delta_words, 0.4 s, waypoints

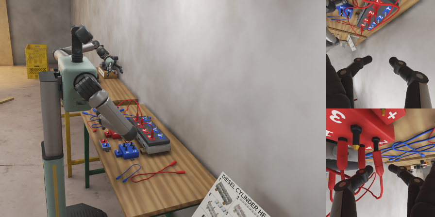R -306 910 1891, 17 59 79, -98 2 20, 30, tips 0 -24 145, 23 103 129, 0 24 147, -23 102 129. L -297 593 2120, 69 54 -49, 58 0 82, 34, tips 0 27 145, 23 -103 129, 0 -25 147, -23 -103 129. Base. Camera 1026, 3 38 92, 100 -9 0

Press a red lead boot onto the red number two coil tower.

R right 2 up 6 away 3 tipnear 16 tipright 2 open 1t500499500i500499501m500501499r500500500 L right 0 close 1t500500500i500500500m500500500r500500500 B500500500
